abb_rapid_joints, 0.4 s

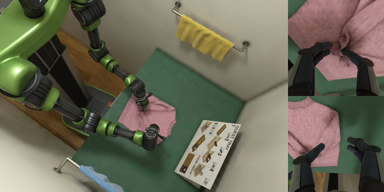R joints -5 23 84 40 -99 105, 600 -100 931, 0 0 -100, 0 -100 0, 57, tips 0 -38 146, 12 37 147, -12 36 147. L joints -19 -6 105 7 -59 170, 467 77 830, 0 0 -100, 88 -47 0, 29, tips 0 24 145, 12 -22 147, -12 -22 147. Torso joints 678. Base. Camera 537 -327 2170, -6 34 -94, 91 40 9
T_ROB_R: MoveAbsJ [-5.5,23.0,84.4,40.5,-99.5,105.5], vmax, fine, tool0;
T_ROB_R: g_MoveTo 57.2;
T_ROB_R: Set_thumb [0.0,-37.8,145.8];
T_ROB_R: Set_index [11.5,36.5,146.8];
T_ROB_R: Set_middle [-11.5,36.4,146.8];
T_ROB_L: MoveAbsJ [-18.9,-6.3,104.6,6.8,-58.7,169.6], vmax, fine, tool0;
T_ROB_L: g_MoveTo 28.6;
T_ROB_L: Set_thumb [0.0,23.7,145.4];
T_ROB_L: Set_index [11.5,-22.1,146.6];
T_ROB_L: Set_middle [-11.5,-22.0,146.5];
Set_torso [677.7];
Set_base [0.0,0.0,0.0];

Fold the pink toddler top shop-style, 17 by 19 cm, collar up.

T_ROB_R: MoveAbsJ [-5.5,23.2,83.9,40.5,-99.2,105.3], vmax, fine, tool0;
T_ROB_R: g_MoveTo 55.5;
T_ROB_R: Set_thumb [0.0,-36.8,145.8];
T_ROB_R: Set_index [11.5,35.5,146.8];
T_ROB_R: Set_middle [-11.5,35.4,146.8];
T_ROB_L: MoveAbsJ [-18.9,-8.1,107.7,6.9,-60.0,169.4], vmax, fine, tool0;
T_ROB_L: g_MoveTo 32.3;
T_ROB_L: Set_thumb [0.0,25.5,145.4];
T_ROB_L: Set_index [11.5,-23.9,146.7];
T_ROB_L: Set_middle [-11.5,-23.8,146.5];
